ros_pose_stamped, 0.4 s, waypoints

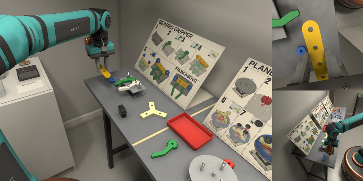R 522 244 107, 0 -1 -100, -99 15 0, 27. Camera 123 -422 568, 54 58 -61, 75 -66 3
pose: {position: {x: 0.5220, y: 0.2444, z: 0.1072}, orientation: {x: 0.650, y: -0.760, z: 0.003, w: 0.001}}
gripper: {position: 0.0271}

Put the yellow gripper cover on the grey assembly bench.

pose: {position: {x: 0.5068, y: 0.2625, z: 0.0252}, orientation: {x: 0.650, y: -0.760, z: -0.002, w: 0.000}}
gripper: {position: 0.0168}
